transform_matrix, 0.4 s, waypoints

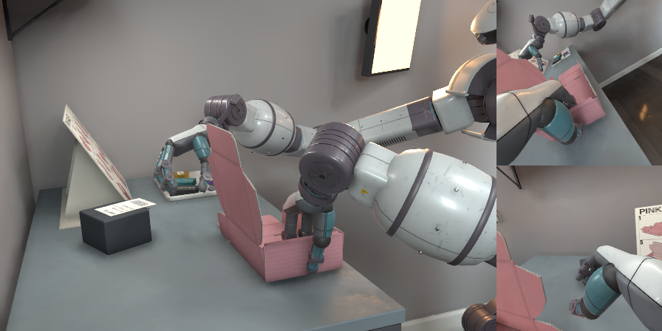R 949 -48 976, 5 66 -75, 99 8 14, 45, tips 21 25 153, 30 90 154, 6 90 155. L 761 261 890, 1 -4 -100, -18 98 -4, 4, tips 21 -50 151, 29 -72 153, 6 -75 153. Base. Camera 1027 1145 1283, -18 -96 -22, -98 19 -5
right matrix: -0.155 0.987 0.050 0.949 0.746 0.084 0.661 -0.048 0.648 0.140 -0.749 0.976; gripper: 0.045; thumb: 0.021 0.025 0.153; index: 0.030 0.090 0.154; middle: 0.006 0.090 0.155
left matrix: -0.984 -0.179 0.009 0.761 -0.180 0.983 -0.041 0.261 -0.001 -0.042 -0.999 0.890; gripper: 0.004; thumb: 0.021 -0.050 0.151; index: 0.029 -0.072 0.153; middle: 0.006 -0.075 0.153
base: 0.000 0.000 0.000

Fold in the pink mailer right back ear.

right matrix: -0.166 0.985 0.038 0.950 0.723 0.095 0.684 -0.032 0.671 0.141 -0.728 0.951; gripper: 0.032; thumb: 0.021 0.032 0.153; index: 0.030 0.084 0.155; middle: 0.006 0.081 0.155
left matrix: -0.984 -0.179 0.009 0.761 -0.180 0.983 -0.041 0.261 -0.001 -0.042 -0.999 0.879; gripper: 0.000; thumb: 0.024 -0.071 0.142; index: 0.029 -0.057 0.146; middle: 0.006 -0.067 0.149
